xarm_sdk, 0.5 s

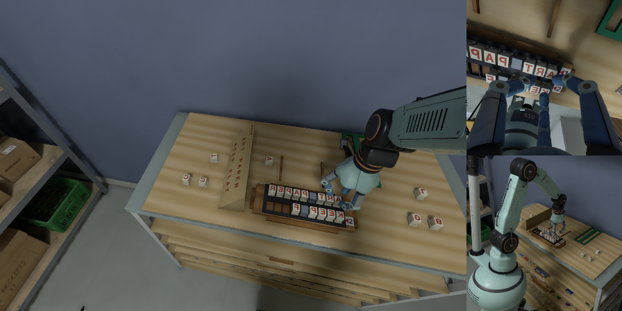R 386 -7 956, 0 1 -100, -23 -97 -1, 31, tips 0 -23 146, 21 12 146, -20 11 146. Base. Camera 48 225 1489, 61 12 -78, 20 -98 0
arm.set_servo_cartesian([385.6, -6.7, 955.6, -179.2, 0.2, -13.3])
arm.set_gripper_position(183)
arm.move_thumb(0.0, -23.1, 146.2)
arm.move_index(20.6, 11.9, 146.2)
arm.move_middle(-20.1, 11.4, 146.2)
base.move(0.0, 0.0, 0.0)

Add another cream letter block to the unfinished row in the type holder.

arm.set_servo_cartesian([438.7, -154.3, 955.3, -179.6, -0.2, -40.7])
arm.move_thumb(0.0, -23.2, 146.2)
arm.move_index(20.7, 12.1, 146.1)
arm.move_middle(-20.3, 10.8, 146.1)
base.move(0.0, 0.2, 0.0)
